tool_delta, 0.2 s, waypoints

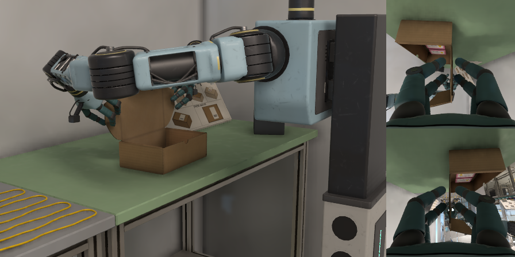R -70 263 1699, -37 66 -65, 85 -4 -53, 16, tips 18 -16 131, 19 16 131, -19 16 131, -19 -16 131. L -230 264 1441, 42 66 63, -85 4 53, 15, tips 18 16 131, 19 -16 131, -19 -16 131, -19 15 131. Base. Camera 417, 0 20 98, 100 0 0

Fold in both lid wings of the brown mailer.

R499499503500499500499t500499500i500500500m500500500r500500500 L498501502500499500501t500500500i500500500m500500500r500500500 B500500500
